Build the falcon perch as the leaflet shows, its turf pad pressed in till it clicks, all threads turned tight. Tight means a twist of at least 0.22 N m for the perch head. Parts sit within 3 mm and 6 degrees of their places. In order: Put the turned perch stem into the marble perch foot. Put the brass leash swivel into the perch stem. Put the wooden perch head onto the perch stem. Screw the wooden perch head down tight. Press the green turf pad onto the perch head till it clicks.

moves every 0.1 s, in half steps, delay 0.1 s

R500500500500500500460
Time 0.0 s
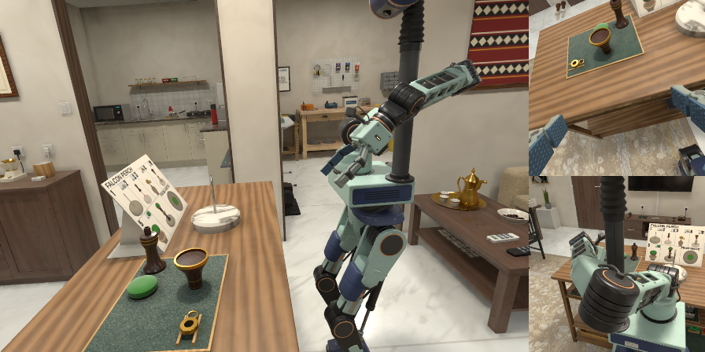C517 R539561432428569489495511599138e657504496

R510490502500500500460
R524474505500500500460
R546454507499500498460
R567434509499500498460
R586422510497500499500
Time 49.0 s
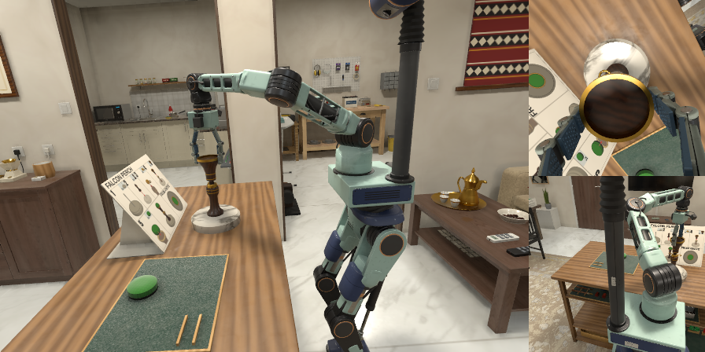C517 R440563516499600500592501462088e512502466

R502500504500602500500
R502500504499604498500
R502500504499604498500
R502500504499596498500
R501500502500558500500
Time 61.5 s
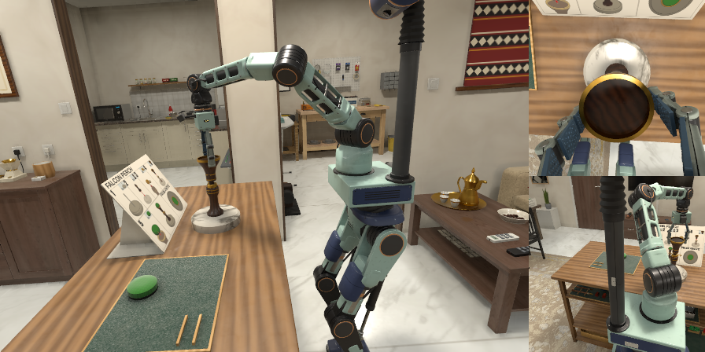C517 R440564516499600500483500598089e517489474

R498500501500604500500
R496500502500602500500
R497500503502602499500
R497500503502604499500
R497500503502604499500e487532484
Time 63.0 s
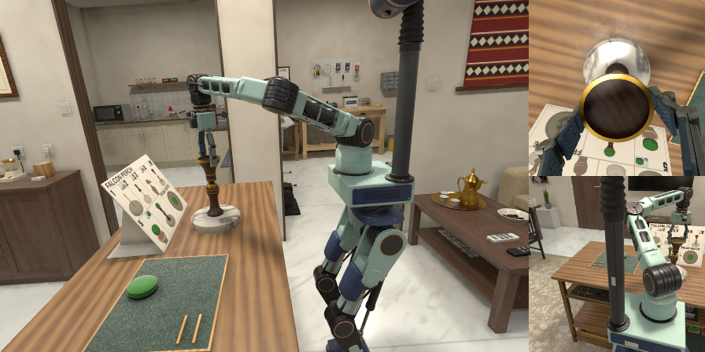C517 R440564516499600500546500411089e510509464

R503498503500558500500
R503498501500522500500
hold
hold
R503498501500498500513
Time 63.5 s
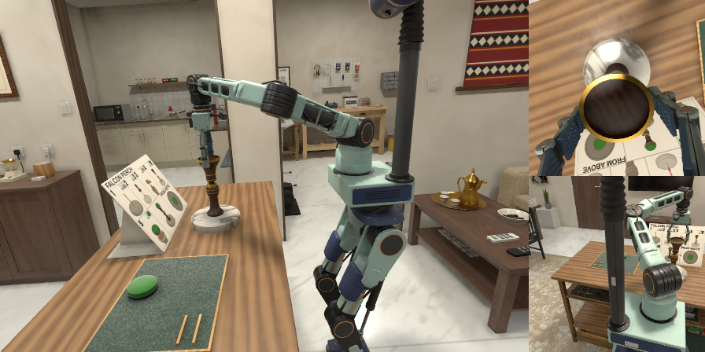C517 R440564516499600500501500400089e509511464

hold
hold
hold
R500502500500492500500
R500500500500454500500e499496503
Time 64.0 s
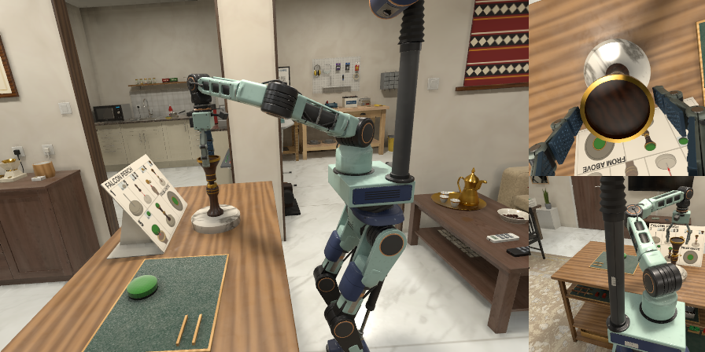C517 R440564516499600500502500400102e509511464

R500500500500412500500
R500500500500394500500
R500500500500390500500
R500500500500388500500e508480508
R500500500502388499500
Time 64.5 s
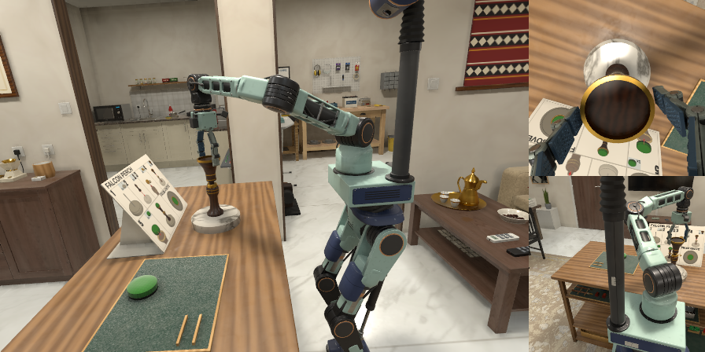C517 R440564516499600500570500428102e511506465

R500500500502390499500
R500498500500392500500
R501500502500390500500
R500500500500390500500e508476510
R500500500500388500500
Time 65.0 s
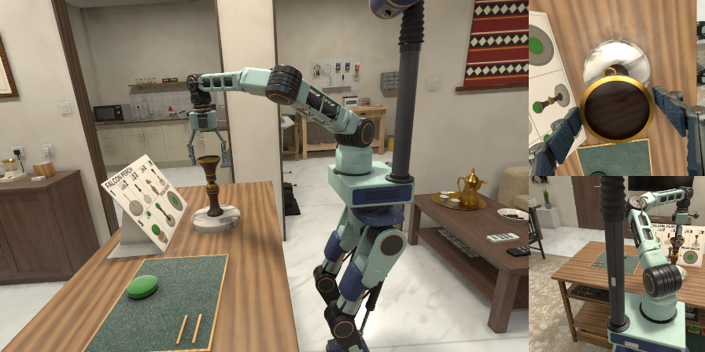C517 R440564516500600500597500524102e513500468

R500500500500390500500
R500500500500390500500
R500500500500392500500
R500500500500392500500e511478515
R500500500500390500500
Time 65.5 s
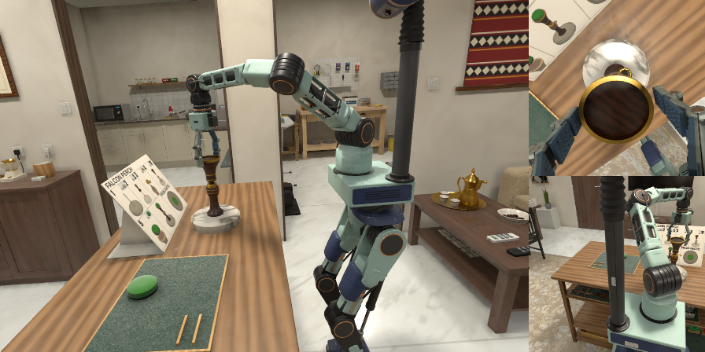C517 R440564516500600500528500596102e516492472

R500500500500388500500
R500500500500388500500
R502500499498390501500
R500498500498392501500
R501498502500392500500e507482521
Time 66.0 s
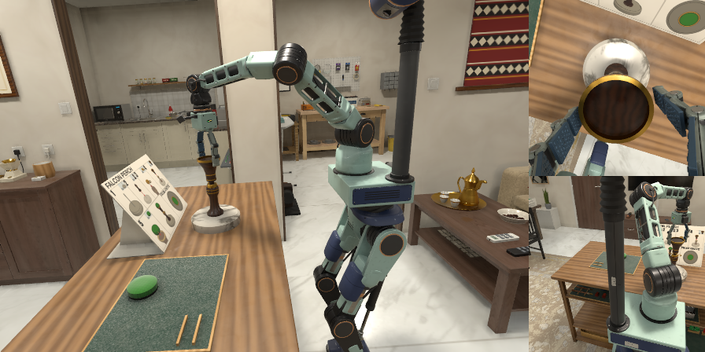C517 R440564516500600500431500572102e519485478

R500500500500390500500
R499502498500392500500
R500500500500392500500
R500500500500390500500
R500500500500398500481
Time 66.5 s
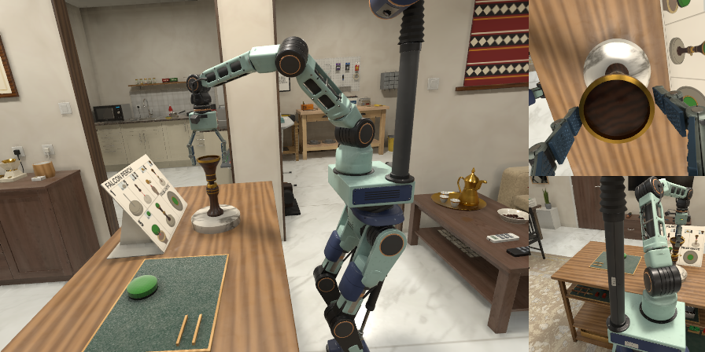C517 R440564516500600500402500478102e521480485

R501498502500438500500
R500500500500478500500
R499500498
hold
hold
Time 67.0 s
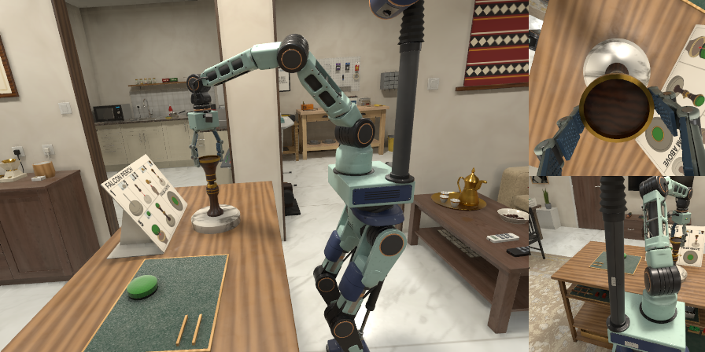C517 R440564516499600500425499434089e522477489

hold
hold
R502502499500544500500
R502502499500588500500e491516473
R502502499500604500500
R502502499500606500500
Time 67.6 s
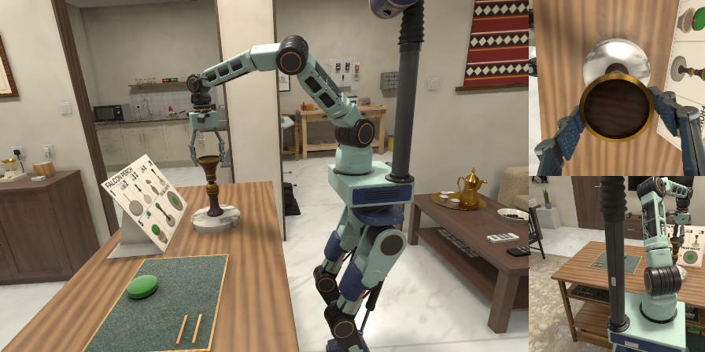C517 R440564516499600500402499480089e521480485

R502502499500604500500
R500502500500606500500
R500500500502604499500
R500500500502604499500
R500500500500604500500e488528472
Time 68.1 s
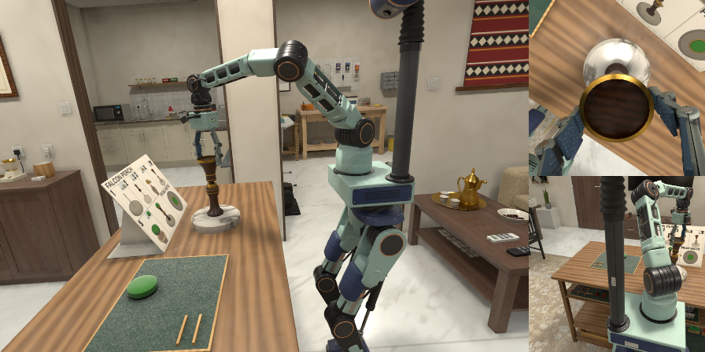C517 R440564516500600500423500564089e520484480

R500500500500604500500
R498500501500604500500
R498500501500604500500
R498500501500602500500
R498500501500604500500
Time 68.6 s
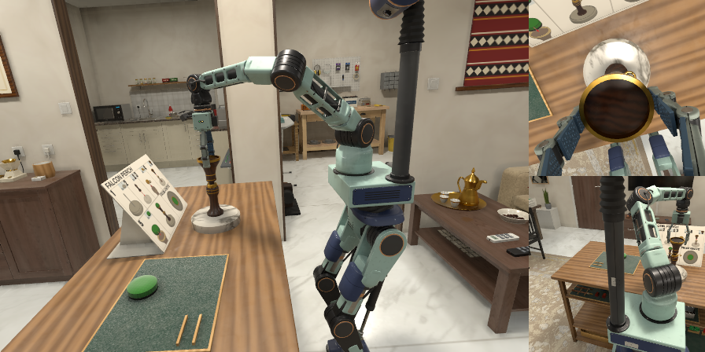C517 R440564516500600500511500599089e517491473

R499500503500604500500
R499500503500606500500
R499500503500604500500e486532482
R499500503502602499500
R499500503502604499500
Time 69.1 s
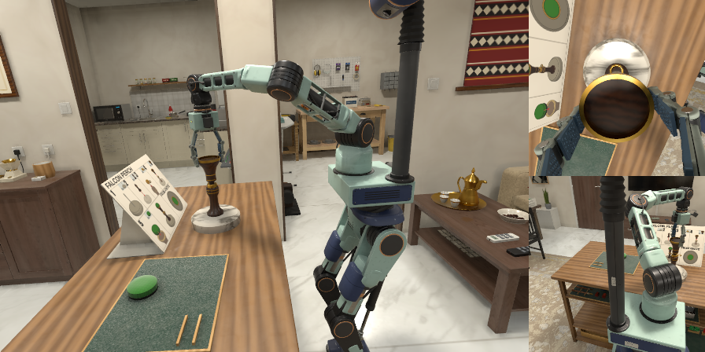C517 R440564516499600499593501538089e513499467

R500500504502604499500
R500500504500606500500
R500500504500600500500
R502500504500584500500
R502500504500566500500
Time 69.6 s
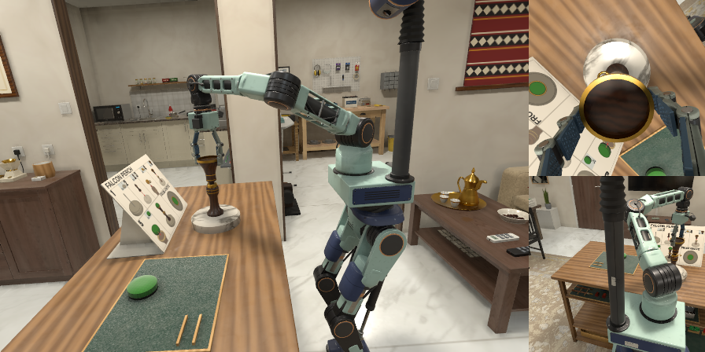C517 R440564516499600500589501455089e512504465

R502500504500550500500
R502500504500542500500
R502500504499534498500e493516499
R502500504499526498500
hold
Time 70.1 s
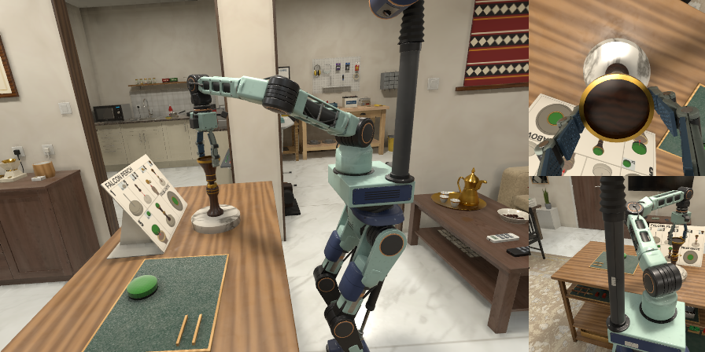C517 R440564516499600500564500424089e510507464

R502500504500506500500
hold
hold
R502500504500504500517
hold
hold
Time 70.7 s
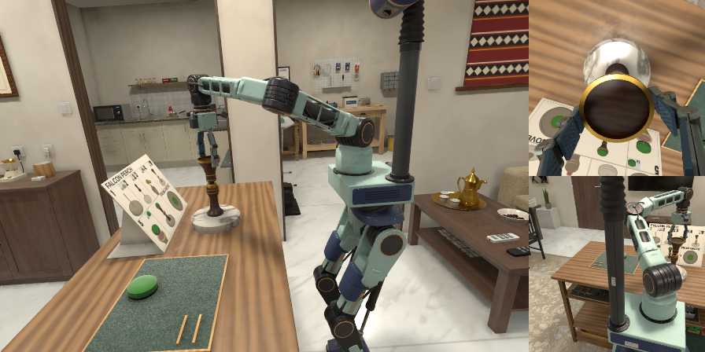C517 R440564516499600500561500421093e510508464

hold
hold
hold
R499478498
R498456496501498497500
R497454493503488497497
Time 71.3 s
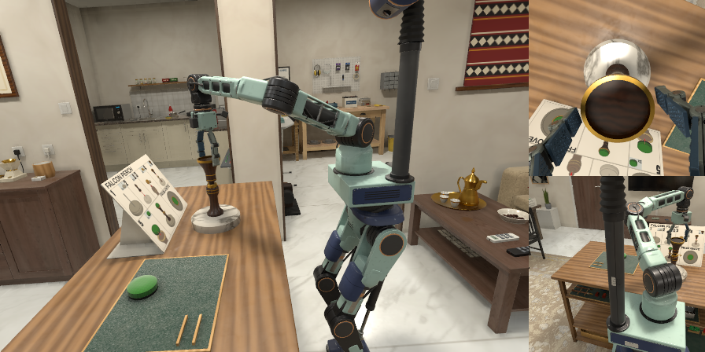C517 R440563516499600500561500420106e510508465

R495464487504478494500
R491476484506470493500
R490486480508464492500
R488494472508462492500
R487498464510464492500
